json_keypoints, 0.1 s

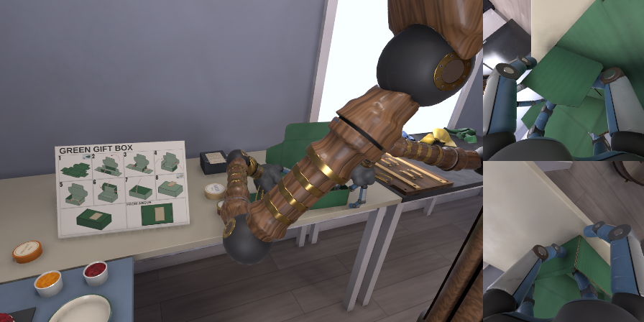R 501 -90 48, 38 -2 -93, 7 100 1, 3, tips 0 -5 175, 65 0 179, 0 18 175, -112 -4 179. L 563 132 50, -5 -81 -58, 3 58 -82, 53, tips 0 43 177, 82 1 184, 0 -30 179, -103 0 181. Base. Camera -239 662 632, 84 -32 -44, -34 -94 4
{"right": {"points": [455.8, -87.4, 159.2, 500.1, -101.3, 48.0, 501.8, -78.3, 48.2], "thumb": [0.0, -4.6, 174.8], "index": [65.4, 0.0, 179.2], "middle": [-0.4, 18.1, 175.2], "ring": [-112.4, -4.2, 179.3]}, "left": {"points": [568.5, 230.2, 119.7, 564.1, 153.5, 20.5, 561.6, 111.3, 80.2], "thumb": [0.0, 42.9, 177.4], "index": [82.4, 1.1, 183.7], "middle": [-0.2, -29.8, 179.0], "ring": [-102.7, 0.0, 180.6]}, "base": [0.0, 0.0, 0.000]}

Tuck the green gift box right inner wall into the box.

{"right": {"points": [467.0, -85.5, 152.3, 499.7, -97.4, 37.0, 500.8, -77.4, 37.0], "thumb": [0.0, 14.0, 160.3], "index": [65.1, 0.0, 179.2], "middle": [1.3, 3.5, 167.8], "ring": [-98.5, 3.5, 184.5]}, "left": {"points": [568.3, 228.3, 114.7, 563.2, 154.7, 10.7, 559.9, 105.4, 81.7], "thumb": [0.0, 56.7, 181.2], "index": [74.7, 0.4, 184.1], "middle": [-0.2, -29.7, 179.0], "ring": [-97.0, -2.2, 182.4]}, "base": [0.0, 0.1, 0.000]}
